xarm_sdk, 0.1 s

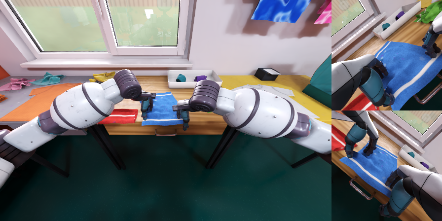R 666 -89 783, -5 0 -100, 99 16 -5, 66, tips 21 15 153, 30 101 154, 6 101 154. L 734 108 784, -8 2 -100, -98 17 8, 65, tips 21 -15 153, 30 -100 154, 5 -100 154. Base. Head 0 42. Camera 265 0 1220, 74 0 -67, 0 -100 0
right.set_servo_cartesian([666.3, -88.7, 783.4, -176.9, -0.4, 99.4])
right.set_gripper_position(471)
right.move_thumb(21.1, 14.7, 153.3)
right.move_index(30.3, 101.1, 154.2)
right.move_middle(5.7, 101.0, 154.4)
left.set_servo_cartesian([734.5, 107.5, 783.8, 175.5, 0.3, -99.7])
left.set_gripper_position(464)
left.move_thumb(20.8, -15.0, 153.2)
left.move_index(30.1, -100.3, 154.4)
left.move_middle(5.5, -100.4, 154.3)
base.move(0.0, 0.0, 0.0)
head.move(0.1, 41.9)

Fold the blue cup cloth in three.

right.set_servo_cartesian([662.7, -89.1, 782.3, -176.8, -0.4, 99.4])
right.set_gripper_position(474)
right.move_thumb(21.1, 14.8, 153.4)
right.move_index(30.1, 100.6, 154.8)
right.move_middle(5.5, 101.6, 154.7)
left.set_servo_cartesian([747.7, 105.2, 781.8, 175.8, 0.4, -99.7])
left.set_gripper_position(469)
left.move_thumb(20.9, -15.1, 153.2)
left.move_index(30.1, -100.9, 154.5)
left.move_middle(5.8, -100.6, 155.0)
base.move(0.0, 0.1, 0.0)
